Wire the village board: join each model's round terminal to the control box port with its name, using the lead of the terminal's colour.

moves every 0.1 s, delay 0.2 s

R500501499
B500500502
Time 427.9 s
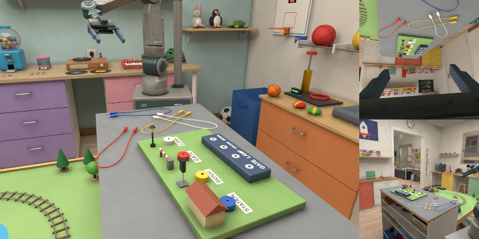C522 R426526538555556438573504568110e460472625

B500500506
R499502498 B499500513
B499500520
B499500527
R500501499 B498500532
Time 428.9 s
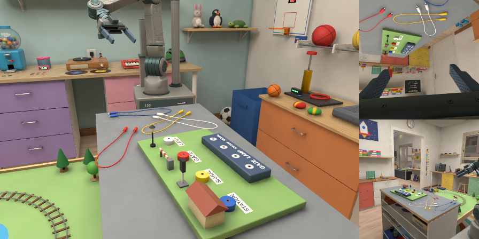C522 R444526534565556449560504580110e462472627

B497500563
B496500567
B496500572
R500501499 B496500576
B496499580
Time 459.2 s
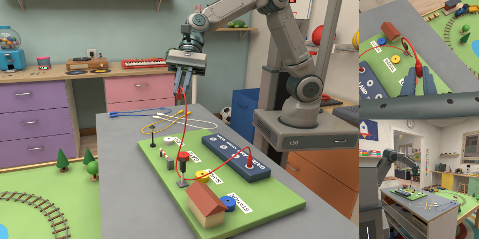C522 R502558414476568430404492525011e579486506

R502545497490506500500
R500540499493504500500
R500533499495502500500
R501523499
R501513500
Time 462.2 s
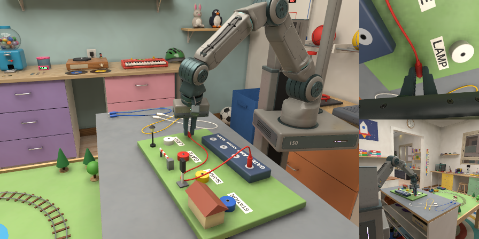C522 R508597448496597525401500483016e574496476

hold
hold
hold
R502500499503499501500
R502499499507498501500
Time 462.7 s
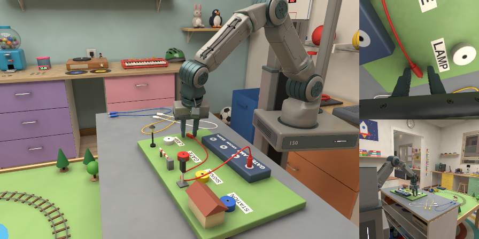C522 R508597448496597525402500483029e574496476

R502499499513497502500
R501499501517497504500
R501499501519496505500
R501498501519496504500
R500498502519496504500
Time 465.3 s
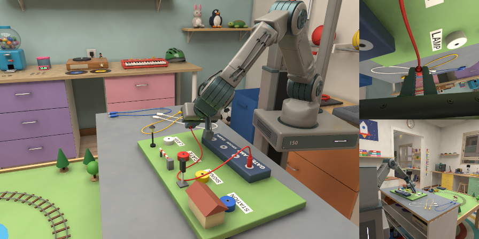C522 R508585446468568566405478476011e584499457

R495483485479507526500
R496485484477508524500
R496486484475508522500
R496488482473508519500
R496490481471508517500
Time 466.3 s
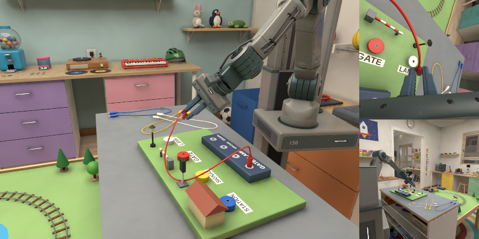C522 R504571427431571514446437556011e603484467

R498503475467509499500
R498510477468509496500
R499516478470508494500
R499522484478506494500
R500525491486504496500
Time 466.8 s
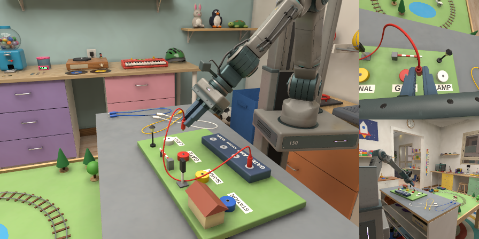C522 R504575414434573483458483589011e602484468

R500522495494502498500
R501515498
R500507500500500500500
hold
hold
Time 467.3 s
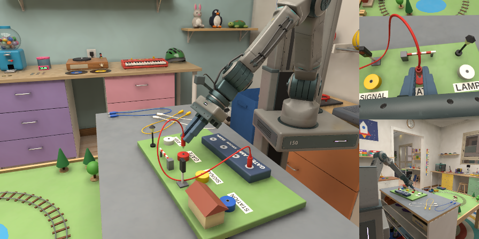C522 R504584412436573476462497592011e601487462

hold
R500501501
R499503501500500499500
R499505501
R499505500499500499500
R500505500
R500505501
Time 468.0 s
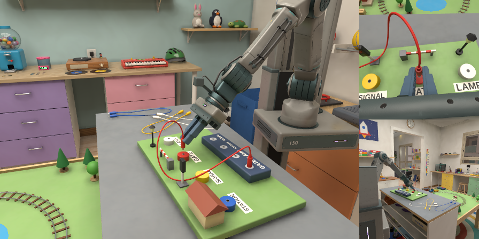C522 R503586412437573476461497592011e600488462

R500505500
R500505499
R500506500
R500506500
R501506501
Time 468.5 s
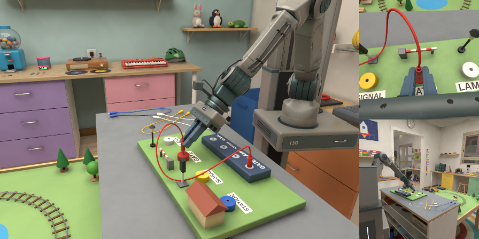C522 R503589412437573475462498592011e600489459

R500507501
R500509501
R500510501
R500512501
R500511500
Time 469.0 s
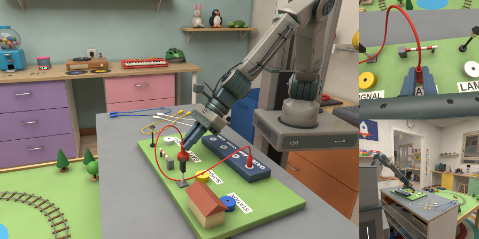C522 R503590412436573474461498592011e601491456

R500513501
R500515501
R499502500501500499500
R499502500502500498500
hold
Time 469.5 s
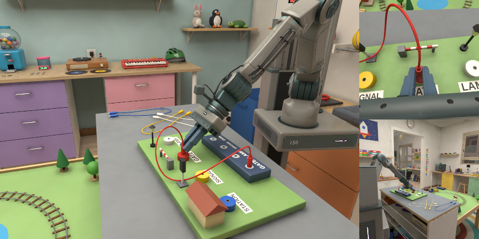C522 R503591412435571474461499592011e603492454

hold
hold
hold
R500500501501500499500
R500498501
hold
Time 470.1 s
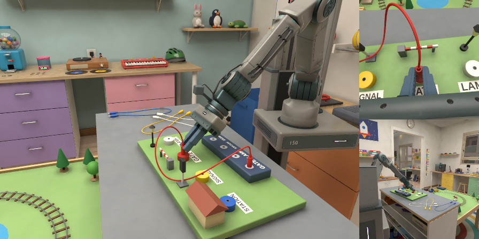C522 R503591412436573475461498592011e600491457

hold
R500500500
hold
hold
hold
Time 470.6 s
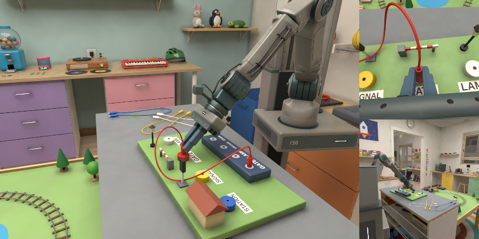C522 R503591412437574475461498592011e600491457

R500500500500500500514
hold
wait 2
R501499500
R504494502
R507487505
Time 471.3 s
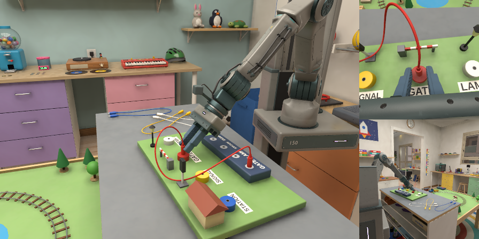C522 R503591412437574475461498592025e600491457

R513474511
R518462518
R517458530502500497500
R514461542505499493500e507477561
R508470549508497489500e506484551
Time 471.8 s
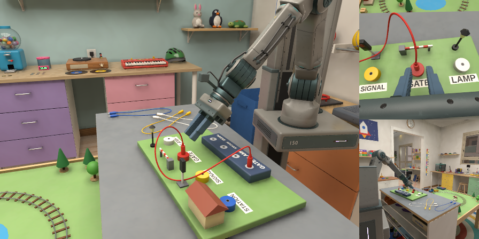C522 R510578417437574475461498592025e605480474

R506480548511495486500
R502488549513494484500
R500493554515493481500
R500496558516492478503
R499500559518491476500
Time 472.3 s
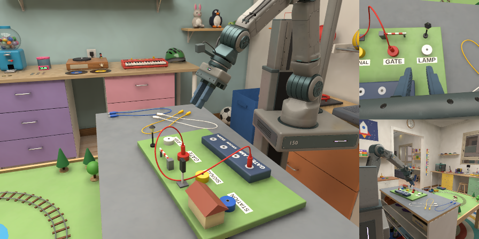C522 R513566443457589487453490588025e606476492

R498503559519491476500
R497506559519492476500
R496509560520492476500
R496512559520492476500
R496515557519492477500
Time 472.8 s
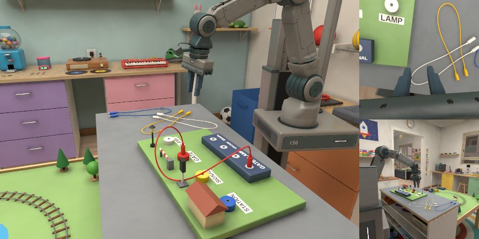C522 R512566474497599515435487575028e591481492

R495519557519492478500e458526498
R495524555518493479500
R496529551516493480500
R497532543514494483500
R499533532511495487500
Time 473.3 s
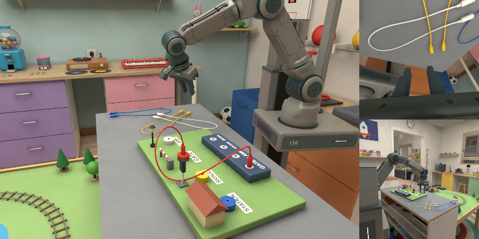C522 R510576504531582548421494561028e569495490

R501529521508497492500
R502520511504498496500
R501512505
R501505502
R500501501501500500500
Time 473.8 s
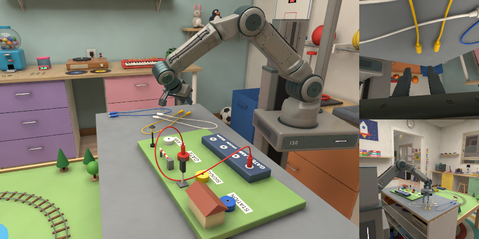C522 R510590517541568561417500555028e560504489

hold
R500500499500500500500
hold
hold
R501504501
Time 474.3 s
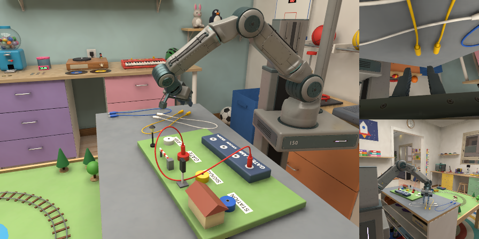C522 R510591517541567562417500555028e560505488

R502508502
R503514504500499500500
R503519505
R502520504499499500500
R501517502
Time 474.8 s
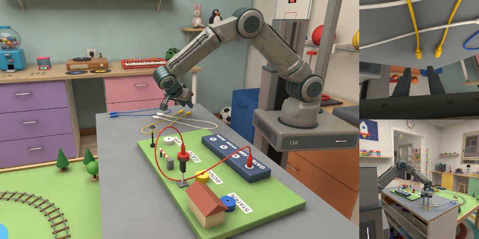C522 R511596518540567562416500554028e559506488

R501511500
R500507500
R500504500
hold
hold
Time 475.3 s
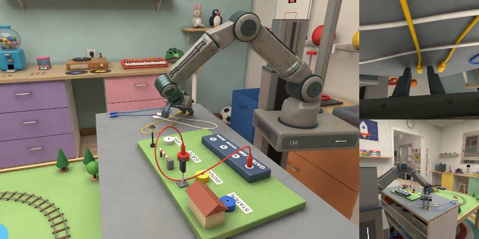C522 R511602519540568562416501554028e557508488

R500500500500500501472
hold
R500499500500500500500
hold
hold
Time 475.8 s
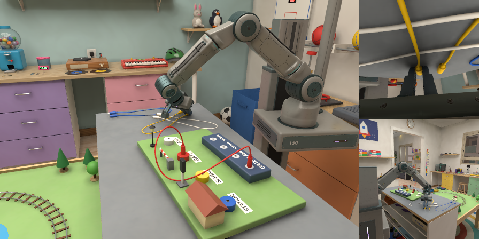C522 R511603519540568562416500554011e557508488

hold
R500493499
R501483497
R502469492498502504500e516480506
R504458485495503508500
R506453475491506513500
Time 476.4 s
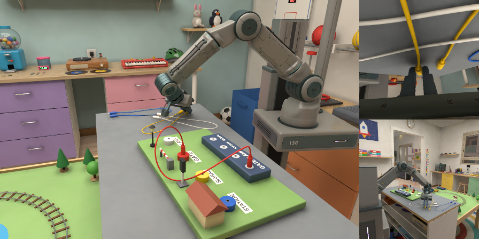C522 R511598518539568561416500554011e560504489

R507456466487508517500
R508461460485509520500
R509467456484510521500
R508472453483510522500
R508476452482510523500
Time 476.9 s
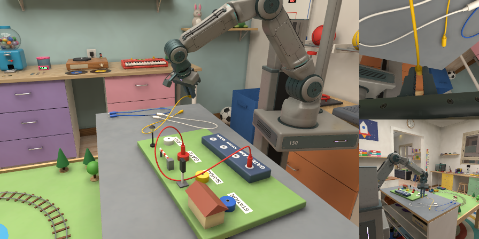C522 R515575502523588541425489566011e583485493

R508480450482511524500
R508483449482511524500
R508487448483511524500
R509489447483511524500
R509493446483510524500
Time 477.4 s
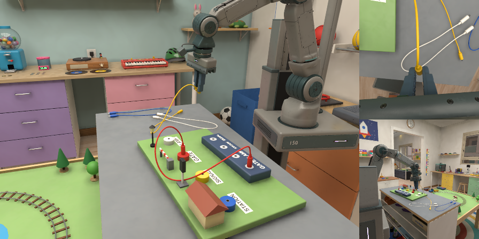C522 R519564475486599509447485583011e608475497

R509497447484509523500
R509502453486508519500
R508506460489507515500
R506508465490506513500
R506515467492505510500
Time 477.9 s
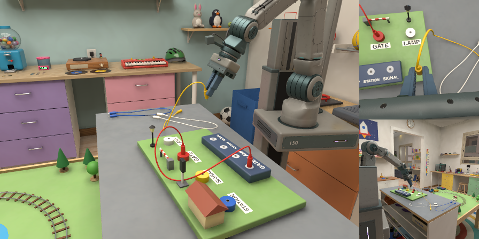C522 R524563449449585489467493594011e620472499

R506524471494504508500
R505529475495503507500
R504532482496501504500
R502533490
R500526496e484506486
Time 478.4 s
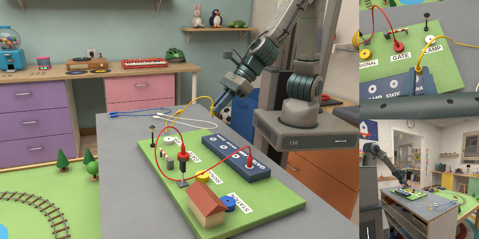C522 R528574433435574483474499597011e614475489

R500516498
R500507501
hold
hold
hold
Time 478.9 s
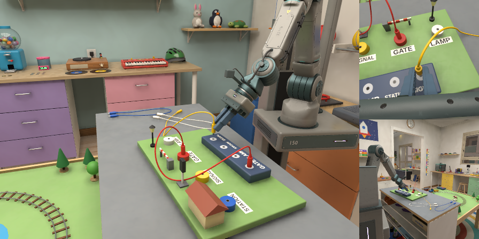C522 R528584431435574482474500596011e609476485

R500500500
R500501500
R500503501
R500504501500500501500
R500504501
R500504500
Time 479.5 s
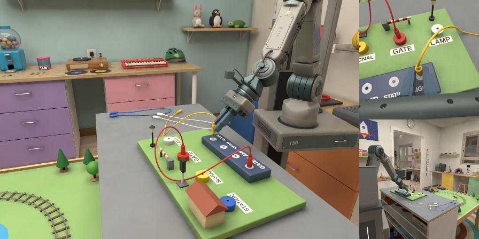C522 R528585432435574482474500597011e608477484

R500504500
R500505500
R500506500
R500506500
R500505500
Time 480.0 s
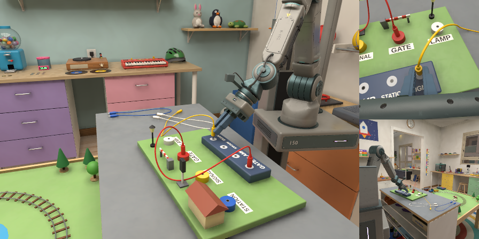C522 R528588432434573482474500597011e607477483

R499507500
R499508500
R499509500
R499511500
R499513500
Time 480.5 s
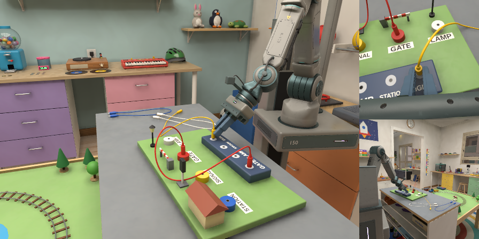C522 R528589432434573482474500597011e606478482

R499501499500500500500
R499497500500500499500
hold
hold
hold
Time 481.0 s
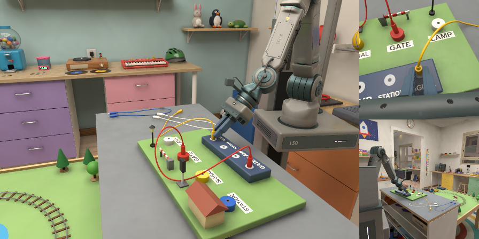C522 R528590432435574482474500597011e605478482

hold
R499499500500500500500
R499501500
R499502500
hold
hold
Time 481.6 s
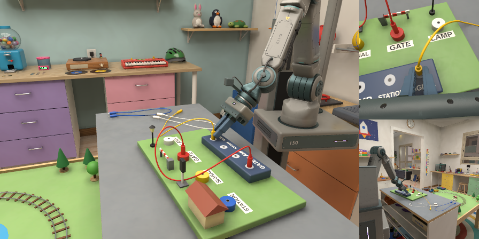C522 R528590432435574482474501597011e605478482

R500500500
hold
hold
hold
R500500500500500500514
hold
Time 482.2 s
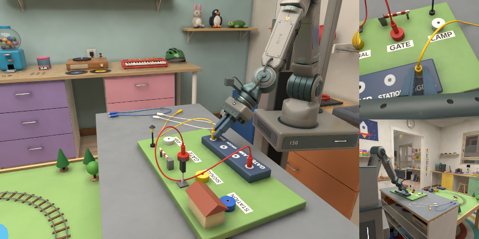C522 R528590432435574482474500597011e605478482

hold
R502496500
R504489499
R505474501
R504460505501500500500
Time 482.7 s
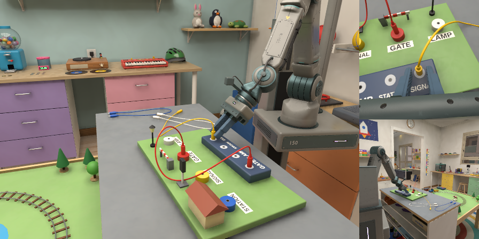C522 R529588432435574482474500597025e607477483

R495455515505497501500
R482459526510492503500
R473471533516487504500
R470480535521484505500
R470488534525481506500
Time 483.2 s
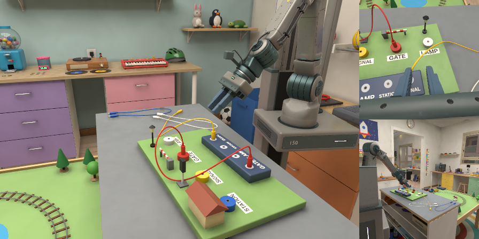C522 R523568441433573485464487592025e617473495

R470492534526480506500
R472496533527480505500
R473498531528481504503
R475500530528481503500
R476500529528480503500
